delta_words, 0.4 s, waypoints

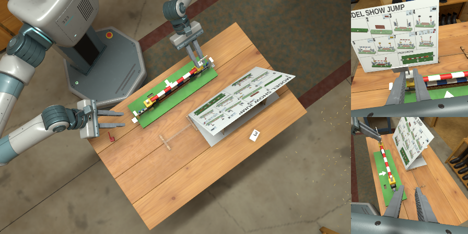R -203 1141 154, 64 76 9, 14 0 -99, 30. L 110 1263 419, 43 70 -57, -81 1 -59, 19. Base. Camera 2292, 0 99 14, 100 -1 0

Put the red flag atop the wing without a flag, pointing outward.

R down 2 tipaway 0 open 14 L tipaway 0 open 15 B500501500
